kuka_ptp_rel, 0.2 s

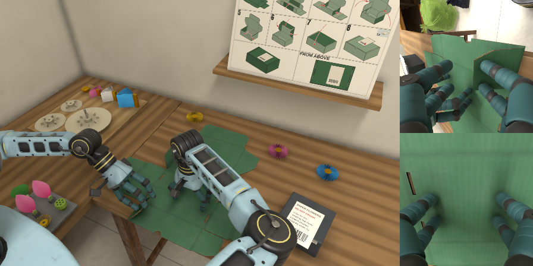R joints 74 25 -80 89 -105 92 153, 486 -68 777, 0 0 -100, 1 100 0, 76, tips 18 -46 131, 19 46 131, -19 45 131, -19 -46 131. L joints 64 56 -76 123 -83 52 146, 384 28 830, -1 -71 -71, 1 71 -71, 35, tips 18 26 131, 19 -25 131, -19 -25 131, -19 26 131. Torso joints 572. Base. Camera 24 -354 1509, 66 36 -66, 45 -89 -3

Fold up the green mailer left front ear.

R: GRIP(60.9)
L: PTP_REL {A1 -1.67, A2 -2.88, A3 -1.82, A4 -1.99, A5 -3.42, A6 -1.92, A7 0.69}
L: GRIP(34.8)
